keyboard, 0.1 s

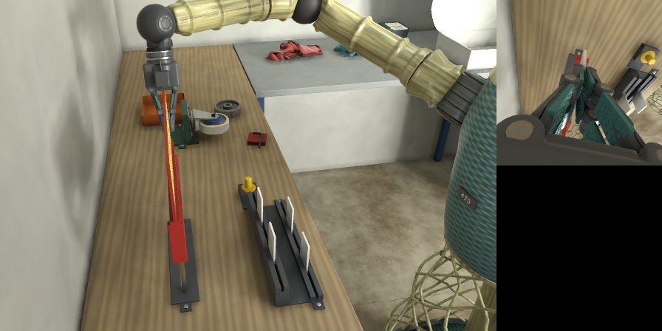R -200 518 982, 5 97 -25, 98 -1 18, 3. Camera 762, 0 55 84, 100 1 0

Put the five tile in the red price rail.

> f4 x3
